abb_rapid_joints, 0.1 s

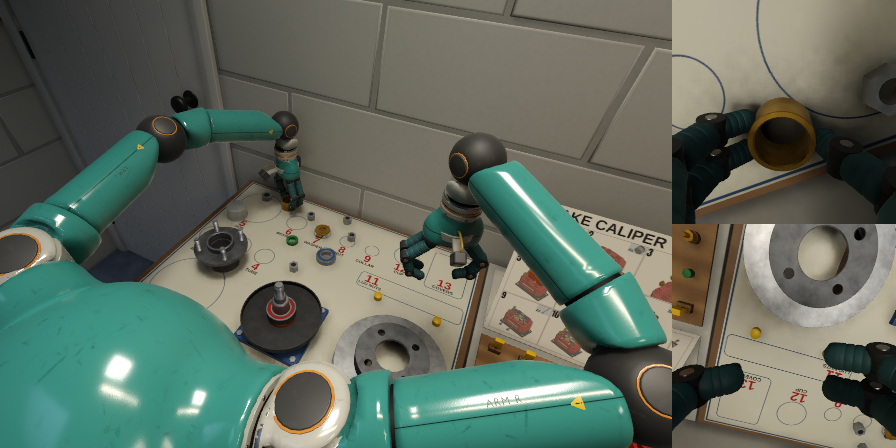R joints 117 95 -62 116 115 -104 -57, 416 -303 216, -1 0 -100, -33 94 0, 47, tips 0 -33 129, 12 31 130, -12 31 130. L joints 124 39 -109 48 -60 75 91, 675 157 28, 0 -1 -100, 46 89 -1, 36, tips 0 27 145, 12 -26 146, -12 -26 146. Torso joints 373. Base. Camera -46 -302 710, 68 29 -67, 43 -90 5
T_ROB_R: MoveAbsJ [117.4,95.3,-62.1,116.1,114.6,-104.1,-56.9], vmax, fine, tool0;
T_ROB_R: g_MoveTo 47.0;
T_ROB_R: Set_thumb [0.0,-32.9,129.2];
T_ROB_R: Set_index [11.5,31.4,130.2];
T_ROB_R: Set_middle [-11.5,31.0,130.4];
T_ROB_L: MoveAbsJ [124.3,39.4,-109.1,47.9,-59.9,75.4,91.2], vmax, fine, tool0;
T_ROB_L: g_MoveTo 35.7;
T_ROB_L: Set_thumb [0.0,26.7,145.3];
T_ROB_L: Set_index [11.5,-26.4,146.4];
T_ROB_L: Set_middle [-11.5,-25.8,146.3];
Set_torso [372.9];
Set_base [0.0,0.0,0.0];

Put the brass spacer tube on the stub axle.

T_ROB_R: g_MoveTo 47.1;
T_ROB_R: Set_thumb [0.0,-32.9,129.1];
T_ROB_R: Set_index [11.5,31.0,130.0];
T_ROB_R: Set_middle [-11.5,30.4,130.0];
T_ROB_L: g_MoveTo 19.8;
T_ROB_L: Set_thumb [0.0,-4.7,130.9];
T_ROB_L: Set_index [11.5,-1.3,137.6];
T_ROB_L: Set_middle [-11.5,-1.7,137.9];
Set_base [-0.2,-0.1,0.0];
